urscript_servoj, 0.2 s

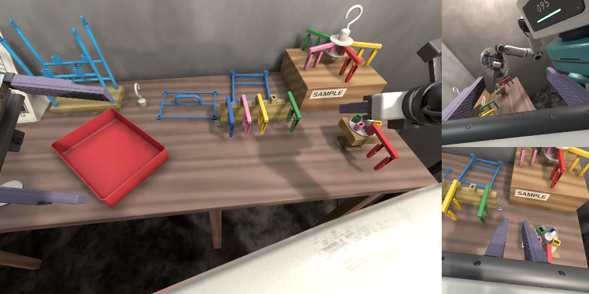R joints -17 36 43 139 -137 89 14, 397 -472 176, 69 -17 -70, -24 -97 0, 28. L joints 35 38 -20 102 -45 89 -83, 351 83 325, -40 -92 -7, -83 39 -40, 128. Torso joints 372. Base. Head -20 53. Camera 140 -25 532, 57 -20 -80, -34 -94 0
servoj([-0.3020, 0.6252, 0.7419, 2.4175, -2.3898, 1.5581, 0.2450]) # right
rq_move(200) # right
servoj([0.6139, 0.6567, -0.3411, 1.7844, -0.7858, 1.5556, -1.4558]) # left
rq_move(0) # left
set_torso([0.372])
set_base([0.000, 0.000, 0.0000])
set_head([-0.3428, 0.9258])

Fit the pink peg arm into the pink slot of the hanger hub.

servoj([-0.1872, 0.6392, 0.4930, 2.4324, -2.5540, 1.5607, 0.3767]) # right
servoj([0.6122, 0.6565, -0.3412, 1.7837, -0.7863, 1.5560, -1.4578]) # left
set_base([0.000, 0.000, -0.0001])
